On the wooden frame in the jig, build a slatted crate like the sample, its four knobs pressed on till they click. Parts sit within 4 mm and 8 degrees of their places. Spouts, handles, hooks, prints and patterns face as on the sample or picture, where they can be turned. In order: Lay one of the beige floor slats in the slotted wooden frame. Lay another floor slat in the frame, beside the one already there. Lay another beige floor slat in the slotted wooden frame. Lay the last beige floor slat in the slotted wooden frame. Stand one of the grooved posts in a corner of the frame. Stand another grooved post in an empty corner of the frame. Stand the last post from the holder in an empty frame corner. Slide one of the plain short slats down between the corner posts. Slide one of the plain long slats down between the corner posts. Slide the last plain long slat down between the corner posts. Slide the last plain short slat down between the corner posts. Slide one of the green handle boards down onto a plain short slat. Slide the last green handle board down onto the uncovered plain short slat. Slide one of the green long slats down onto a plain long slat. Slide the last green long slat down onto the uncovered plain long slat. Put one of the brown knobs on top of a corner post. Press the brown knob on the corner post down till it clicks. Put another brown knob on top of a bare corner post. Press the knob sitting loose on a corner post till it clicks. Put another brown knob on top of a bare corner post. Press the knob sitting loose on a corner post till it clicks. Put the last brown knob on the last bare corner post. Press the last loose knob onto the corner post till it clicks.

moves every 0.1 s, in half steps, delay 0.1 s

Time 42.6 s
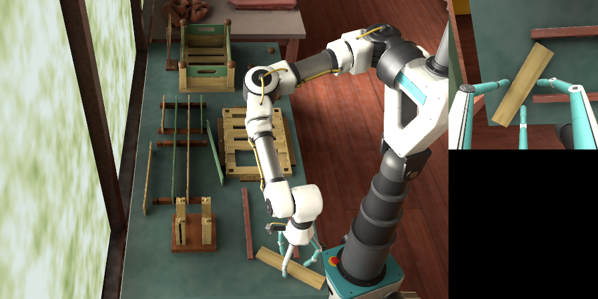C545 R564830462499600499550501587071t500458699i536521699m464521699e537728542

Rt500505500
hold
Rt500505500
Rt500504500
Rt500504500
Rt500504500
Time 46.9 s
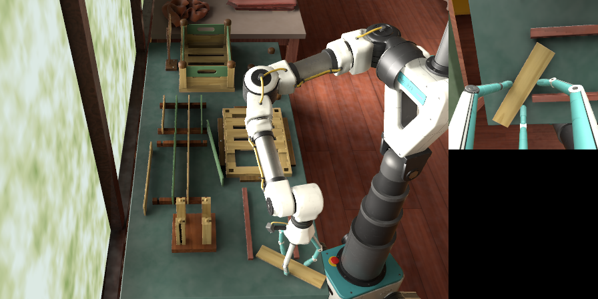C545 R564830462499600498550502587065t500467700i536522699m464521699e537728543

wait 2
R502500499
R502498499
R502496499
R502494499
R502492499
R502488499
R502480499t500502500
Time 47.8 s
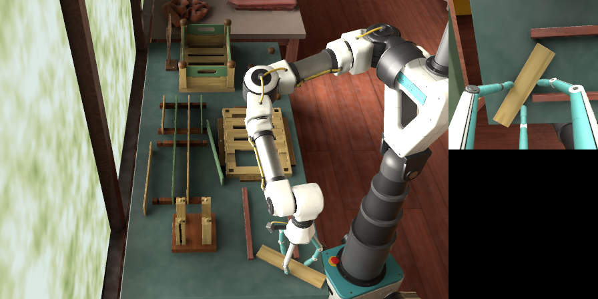C545 R564829462499600498550502587064t500469699i536522699m464522699e537727543

R502472501
R500464513500498500500t500501500
R498462529500496500500
R496472528
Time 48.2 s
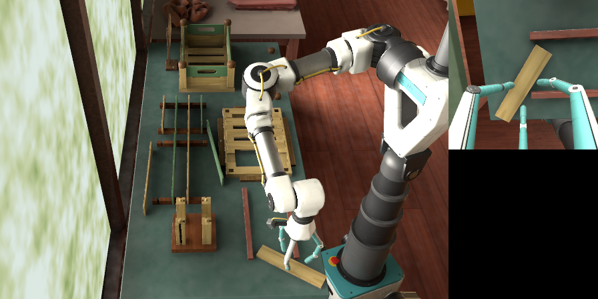C545 R564825463499600498549502587063t500471699i537521699m463521699e536725543

R499484518
hold
hold
R504500495t500492500i495497500m505497500
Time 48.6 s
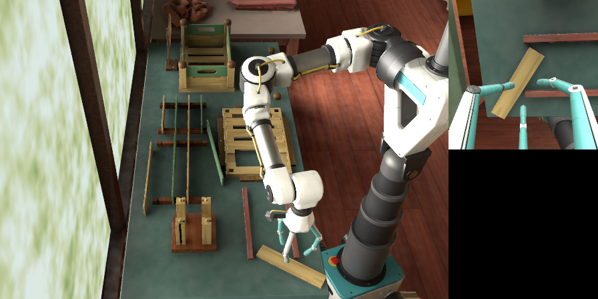C545 R563822466499600498548502588063t500471699i537521699m463521699e535723547

R504504493t500487500i499500500m501500500
R508510488500502500500i501500500
R509514484m498501500
R509516484
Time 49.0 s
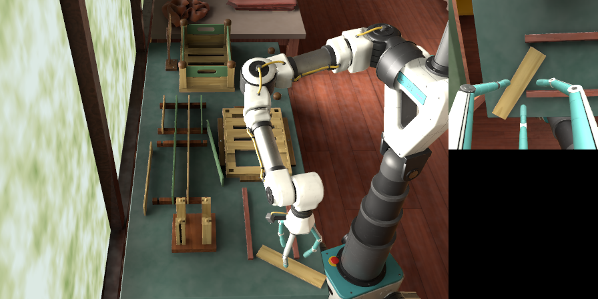C545 R564824465499600498549502587070t500459699i536521699m465521699e536724546

R506518485502502501500m499500500
R505516491
R504514495
R502514499
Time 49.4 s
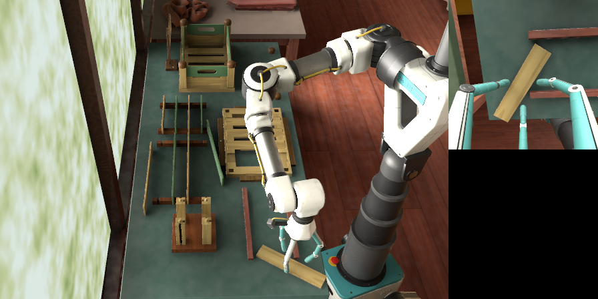C545 R564826463499600499549501587070t500459699i536521699m464521699e536726543

R502516501
R502516501
R502514499
hold
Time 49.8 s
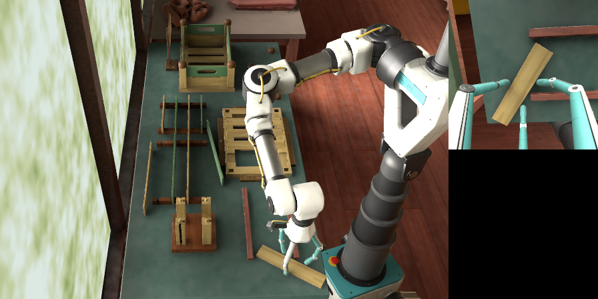C545 R564829463499600499549502587070t500459699i536521699m464521699e537728543

hold
hold
hold
hold
R502500501
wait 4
Rm499501500
hold
hold
Rt500504501m499501501
hold
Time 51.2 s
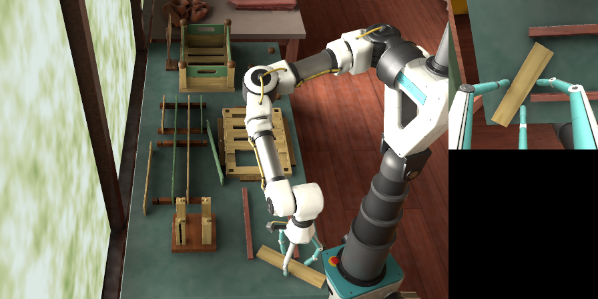C545 R564830463499600499549501587070t500459699i536521699m464520699e537728543

Rt500505500
Rt500506500
Rt500506500
Rt500505500
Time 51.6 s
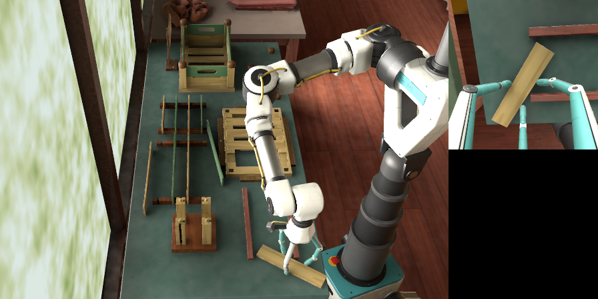C545 R564830463499600499549501587067t500464700i536521699m464520700e537728543

Rt500506500
hold
Ri500499500
Ri500498500
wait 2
R502502501498500499500
R502504501
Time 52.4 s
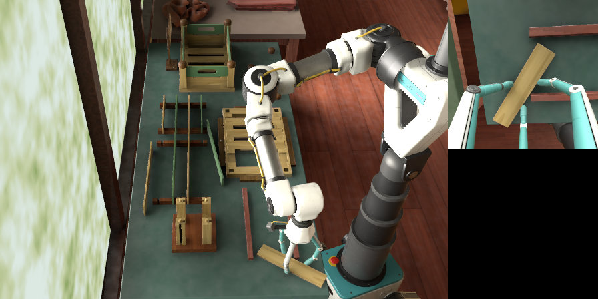C545 R564830463499600499549502587065t500468701i536522699m464522700e537728543

R502504501499500498500
hold
R502504499
hold
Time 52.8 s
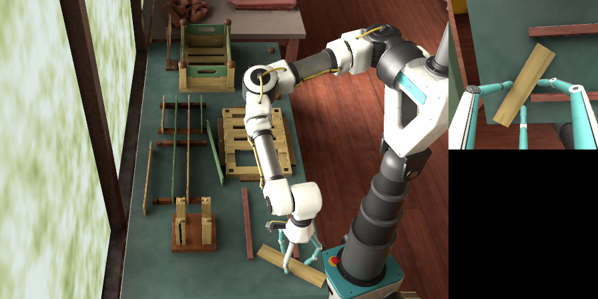C545 R564830463500600498550502587066t500468701i536522699m463522700e537728544

hold
hold
R502502499
hold
R502500499
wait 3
R502498501
hold
R502496499
hold
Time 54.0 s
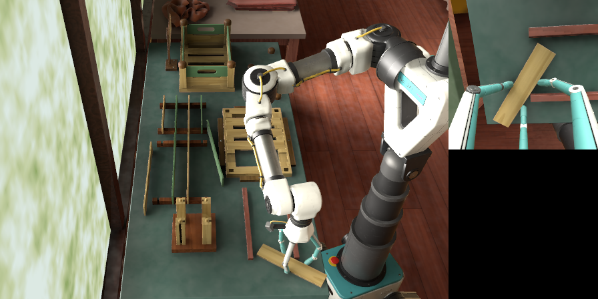C545 R564830463500600498550502587066t500468701i537522699m463523700e537728544

R502496499
R502496499
hold
hold
hold
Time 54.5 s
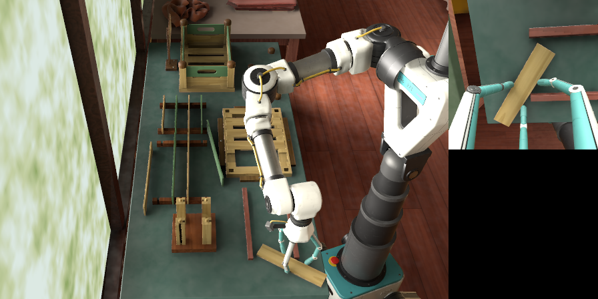C545 R564829463500600498550502587065t500469700i537522699m463522700e537728544

R502502499501500502500
R502504499
R503506497501494502500
R504504495502490501500
R505504491500482500500
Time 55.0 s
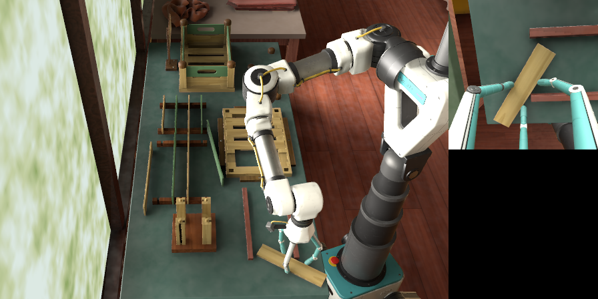C545 R564829463499600498548502588065t500469700i537523699m463523700e537728544

R506502487500474500500
R507502483500464500500
R510502480500458500500
R513502479500454500500
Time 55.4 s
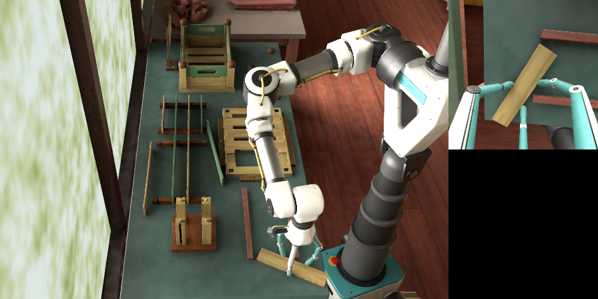C545 R565830461499600498534502594066t500469700i536523699m462522700e537728542

R515502477500452500500i500497500
R515502479500450500500i500498500
R515502479500450500500
R518502480500450500500i501498500
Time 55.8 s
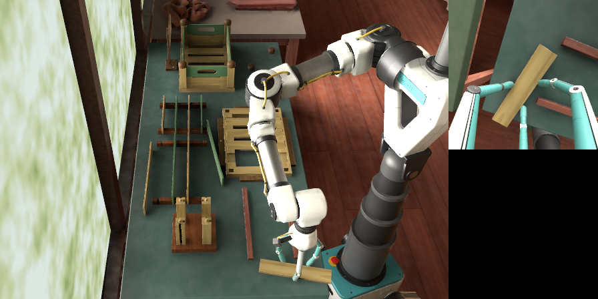C545 R567830457500600498504502600066t500469700i536524699m463522700e539728538

R518502480500450500500
R521502479500450500500
R523502480500450500500
R524502482500450500500
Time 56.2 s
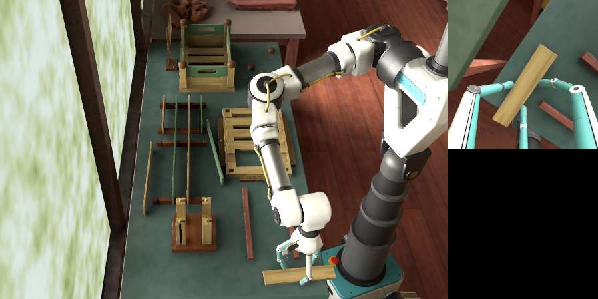C545 R570830454500600498476502597066t500469700i536524699m463522700e541728534

R524502482500450500500
R526502483500450500500
R526502483500450500500
R527502485500452500500
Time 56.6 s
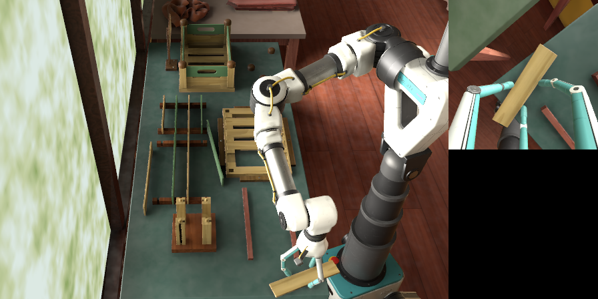C545 R573830451500600499450502587066t500469700i537524699m463523700e543729531

R527502485500456500500
R527502487500462500500
R522502490500468500500i500498500
R517502493500476500500
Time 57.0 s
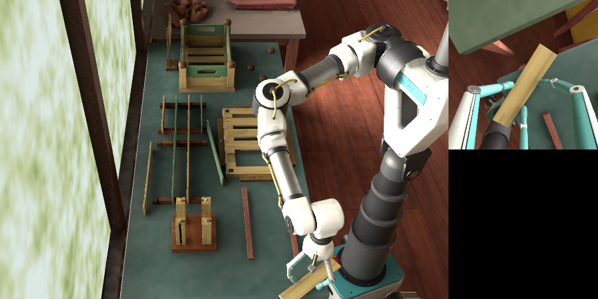C545 R577830449501600499432501573066t500469700i537524699m463523700e544729528

R514502494500482500500
Rm500498500
hold
hold
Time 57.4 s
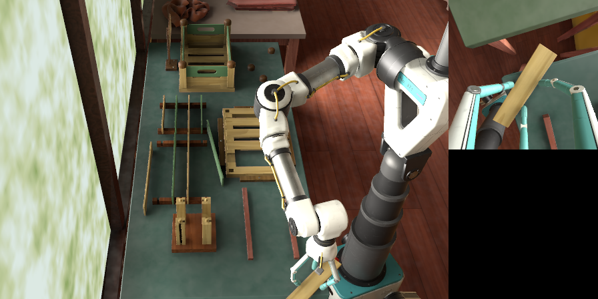C545 R578830449501600499426501567066t500469700i537524699m463523700e545729527

hold
R507500496501498498500
R513500491
R522500483
R525500478500498500500
R528500477
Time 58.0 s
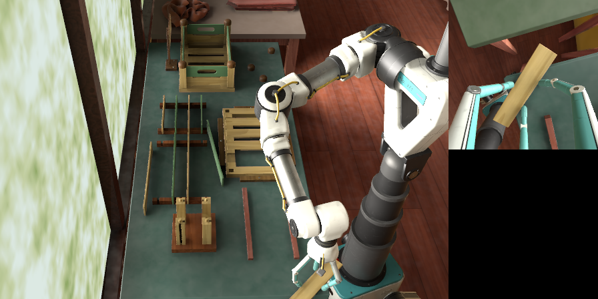C545 R580830448501600499426502567066t500469700i537524699m463523700e546729526

R527500479
R522500483
R516500488
hold
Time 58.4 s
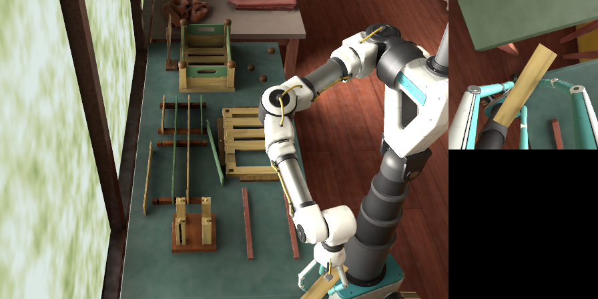C545 R584830444501600499425502566066t500469700i537524699m463523700e549730522

hold
hold
Rt500497500i508504500m492504500
Rt500495500
Rt500495500i507504500m492504500
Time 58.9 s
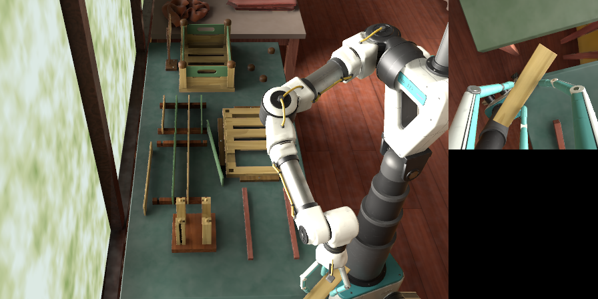C545 R585830444501600499425502566068t500469700i538525699m462524700e549730521

Rt500499500i507505500m493505500
Rt500502500i507505500m493505500
Ri508504500m493506500
Ri508504500m493505500
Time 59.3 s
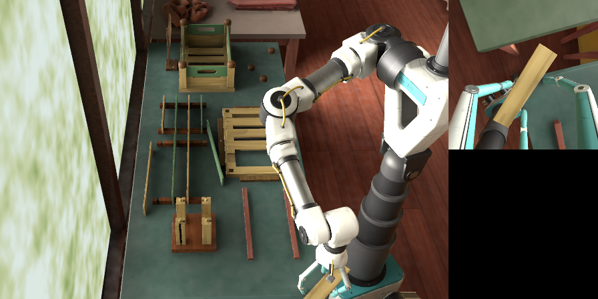C545 R585830444501600499425502566087t500466700i550532699m452530700e549730521

Ri507504499m493505499
Ri506504499m492504499
Ri505503500m492503499
Rt500501500i503500501m495501500
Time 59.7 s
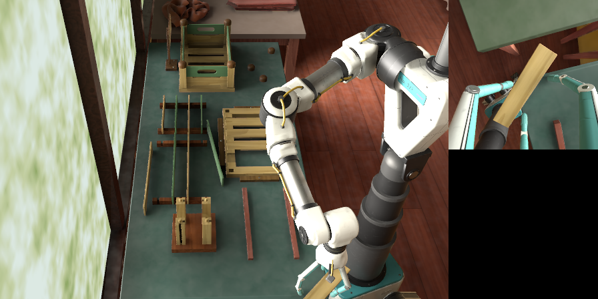C545 R585830444501600499425502566100t500467700i558536699m443535699e549730521

Rt500502499i503500500m496500500
Ri504500500
Ri504500500m498501500
R505500497
R509500492498502499500m498501500
R512500487498504499500
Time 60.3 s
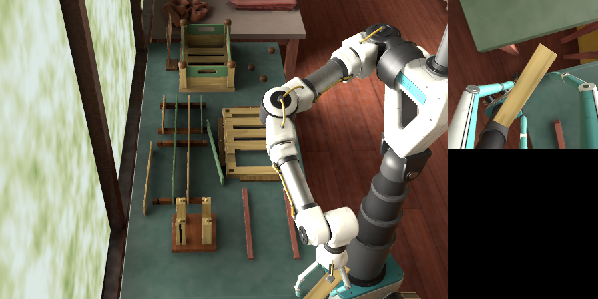C545 R585830443501600499425502566106t500469699i564537699m438536699e549730521

R512500487i499500500
R511502491m499500501
R507504496
R504504499
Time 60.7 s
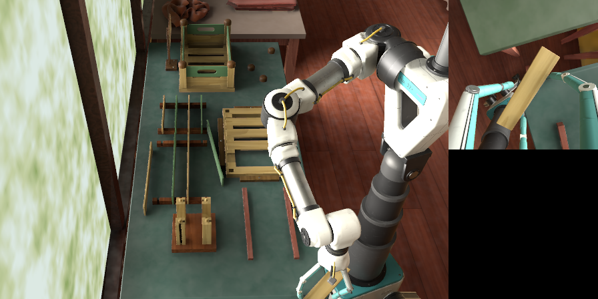C545 R586830442502600498426502568107t500469699i564537699m436537699e550730520

hold
hold
hold
Rt500504501
Rt500502501
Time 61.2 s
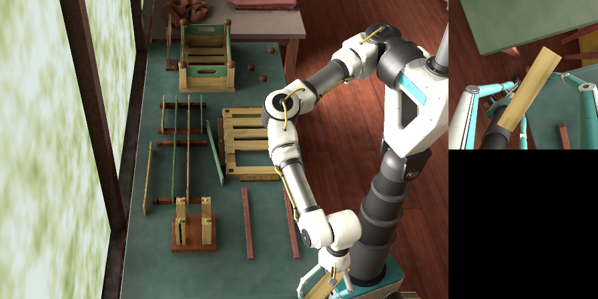C545 R587831442502600498426503568106t500470700i564537699m436537700e550731520

Rt500502501
Rt500504501
hold
Rt500505500
Rt500506500
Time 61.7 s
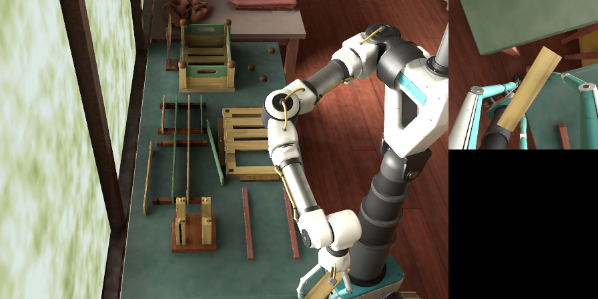C545 R587831442502600498426503568103t500475701i564537699m436537700e550731520

Rt500506499
Rt500506499
Rt500507499
Rt500507499
R500500500t500507498
Rt500508498
Rt500508498
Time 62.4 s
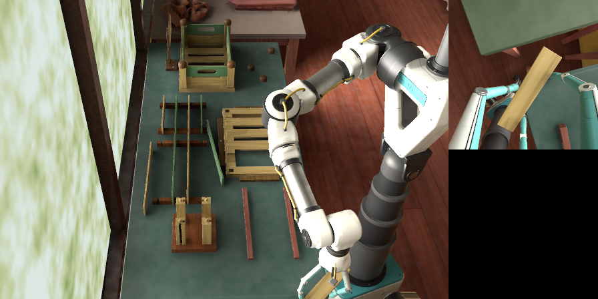C545 R587831441502600498426503567098t500482701i564538699m436537700e550731520

Ri501499500m501499499
Rt500507498i501497501
R502500501i501496501m500497499
R504502499i500494501m500496500
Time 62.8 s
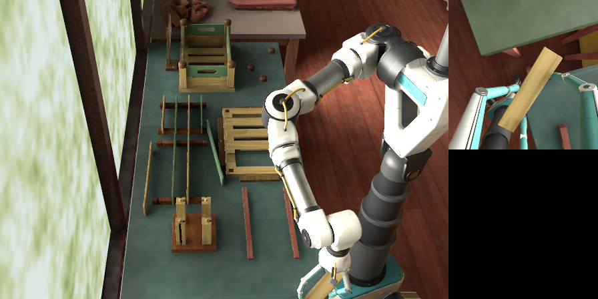C545 R587831441502600498426503567098t500484700i564538699m436538699e550731520

R507502498t500506499m500495501
R507502498t500505500i499494501m500494502
R505500497t500504500
hold
